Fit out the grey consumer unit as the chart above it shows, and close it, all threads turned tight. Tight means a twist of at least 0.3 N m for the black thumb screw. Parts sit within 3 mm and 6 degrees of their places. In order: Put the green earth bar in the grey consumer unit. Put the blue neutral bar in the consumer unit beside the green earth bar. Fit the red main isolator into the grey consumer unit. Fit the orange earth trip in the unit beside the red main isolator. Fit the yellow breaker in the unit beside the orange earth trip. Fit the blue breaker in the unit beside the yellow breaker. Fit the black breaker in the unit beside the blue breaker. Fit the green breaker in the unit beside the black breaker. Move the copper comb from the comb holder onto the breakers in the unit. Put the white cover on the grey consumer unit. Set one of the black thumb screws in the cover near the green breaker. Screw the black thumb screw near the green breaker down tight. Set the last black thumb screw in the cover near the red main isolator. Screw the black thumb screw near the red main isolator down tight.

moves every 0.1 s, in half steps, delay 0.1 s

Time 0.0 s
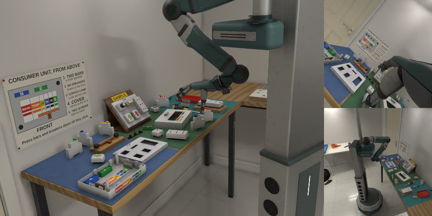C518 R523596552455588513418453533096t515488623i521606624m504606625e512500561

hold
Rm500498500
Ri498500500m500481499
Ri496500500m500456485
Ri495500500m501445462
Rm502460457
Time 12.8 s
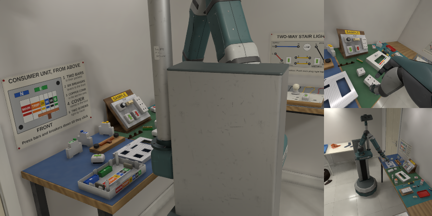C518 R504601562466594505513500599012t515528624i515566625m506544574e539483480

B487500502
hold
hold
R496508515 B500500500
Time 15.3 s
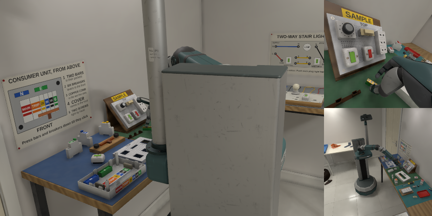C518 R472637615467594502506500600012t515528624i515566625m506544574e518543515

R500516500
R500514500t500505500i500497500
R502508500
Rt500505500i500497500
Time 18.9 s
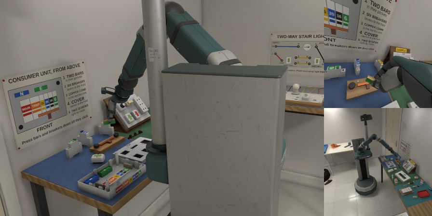C518 R431610556468594491469499595000t516539624i517558625m506545563e504504485

R443500359500476500500
R454500359498476500500
R460500362498478500500
R469498365500478500500
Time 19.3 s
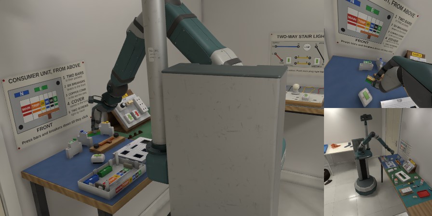C518 R423610530470594486455499589000t516539624i517558625m506545563e502499476

R475498370500478500500
R484500377498480500500
R490500386498480500500
R493500396500482500500
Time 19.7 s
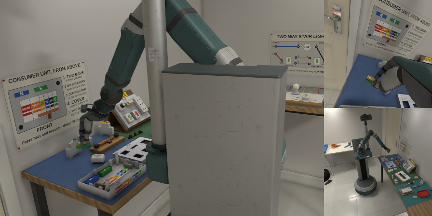C518 R420610503472594482442499581000t516539624i517558625m506545563e501493465

R499500405500484500500
R503500419498486500500
R503500433498488500500
R503506447500490500500
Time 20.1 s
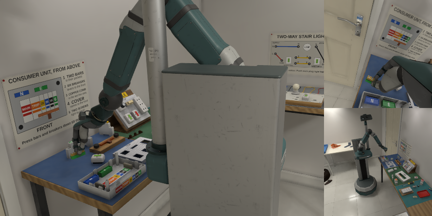C518 R420610485474594479433498574000t516539624i517558625m506545563e501490457

R502516459500492500500
R503534475
R500548488
R499546494
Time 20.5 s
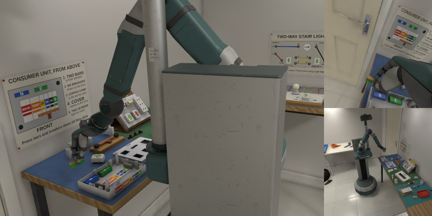C518 R421617478476594477429498571000t516539624i517558625m506545563e497493456

R500536498
R500518500500500500500
hold
hold
